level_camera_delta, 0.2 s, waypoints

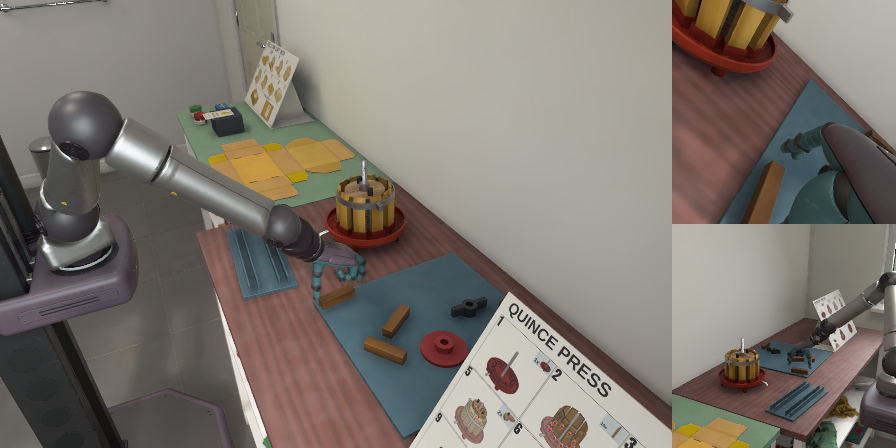R -33 680 838, 3 100 2, 85 -3 52, 88, tips 15 -3 125, 23 100 126, 6 100 125, -10 40 66, -21 39 59. Base. Camera 736, -3 53 85, 100 5 0

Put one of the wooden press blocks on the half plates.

R500525500501501500492t500502499i500500499m500495500r500500501l500500500 B500499500
